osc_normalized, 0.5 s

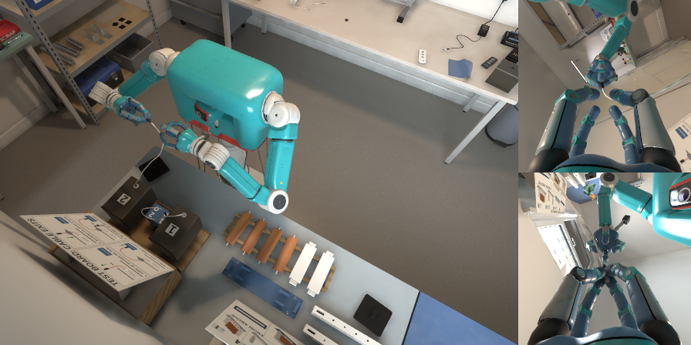R 322 -123 473, 3 100 -1, -52 3 85, 2, tips 0 -7 122, 10 0 123, 0 8 122, -6 0 121. L 321 -32 465, -1 -100 -2, -25 2 -97, 24, tips 0 19 123, 19 0 123, 0 -19 123, -18 0 123. Base. Camera 773 596 1337, -46 -26 -85, -51 86 2

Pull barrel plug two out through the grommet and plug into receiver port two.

[0.000, 0.000, -0.006, 0.016, -0.005, 0.009, 1.00, 0.000, 0.000, 0.000, 0.000, 0.000, 0.000, 0.000, 0.000, 0.000, 0.000, 0.000, 0.000, 0.000, 0.000, 0.000, 0.000, 0.000, 0.000, 0.62, 0.000, 0.000, 0.000, 0.000, 0.000, 0.000, 0.000, 0.000, 0.000, 0.000, 0.000, 0.000, 0.000, 0.000, 0.000]
